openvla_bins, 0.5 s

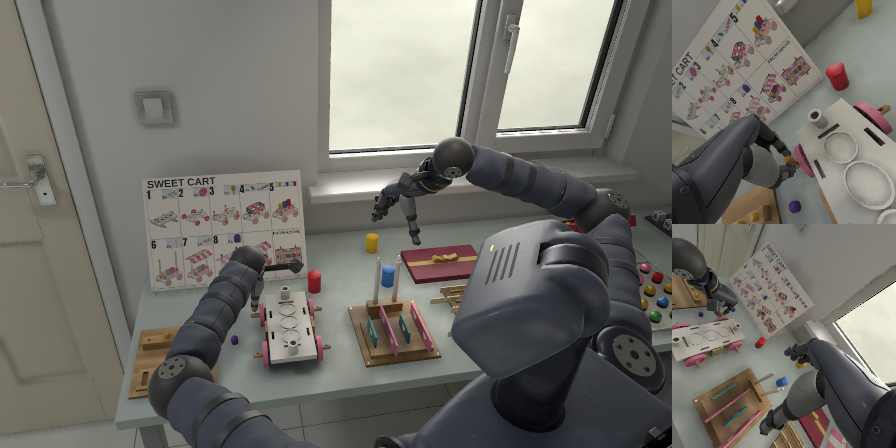R 126 7 1047, -3 85 53, -64 -42 65, 96, tips 15 -12 123, 21 106 124, 4 106 125, -13 107 122, -28 104 102. L -197 186 1191, -8 84 54, 18 54 -82, 3, tips 15 -31 124, 16 -54 126, 6 -45 63, -10 -43 56, -22 -42 51. Base. Camera 868, 2 -85 -53

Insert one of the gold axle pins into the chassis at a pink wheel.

128 128 128 128 128 128 255 128 128 128 128 128 128 128 128 128 128 128 128 128 128 128 127 133 132 128 128 128 0 128 128 128 128 128 128 128 128 128 128 128 128 128 128 128 128 128 128
